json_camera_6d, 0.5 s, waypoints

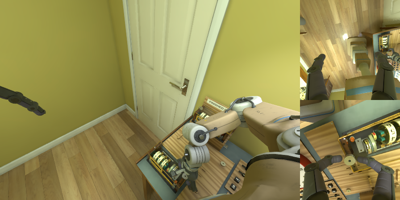R 164 369 582, 0 77 64, -32 -61 72, 34, tips 0 -26 130, 0 25 130. L -332 49 264, 0 76 64, 87 -32 38, 126, tips 0 75 146, 0 -74 147. Base. Head -30 40. Camera 738, 0 -76 -65
{"right": {"position": [0.164, 0.369, 0.582], "rotation": [-0.946, 0.206, -0.249, -0.323, -0.610, 0.724], "gripper": 0.034, "thumb": [0.000, -0.026, 0.130], "index": [0.000, 0.025, 0.130]}, "left": {"position": [-0.332, 0.049, 0.264], "rotation": [-0.496, -0.560, 0.664, 0.868, -0.319, 0.380], "gripper": 0.126, "thumb": [0.000, 0.075, 0.146], "index": [0.000, -0.074, 0.147]}, "base": [0.000, 0.000, 0.000], "head": [-0.519, 0.700]}

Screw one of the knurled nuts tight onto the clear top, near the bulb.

{"right": {"position": [0.166, 0.364, 0.576], "rotation": [-0.374, 0.600, -0.707, -0.927, -0.239, 0.287], "gripper": 0.035, "thumb": [0.000, -0.025, 0.130], "index": [0.000, 0.026, 0.130]}, "left": {"position": [-0.332, 0.049, 0.264], "rotation": [-0.496, -0.561, 0.663, 0.868, -0.320, 0.380], "gripper": 0.126, "thumb": [0.000, 0.075, 0.146], "index": [0.000, -0.074, 0.147]}, "base": [0.000, 0.000, 0.000], "head": [-0.518, 0.700]}
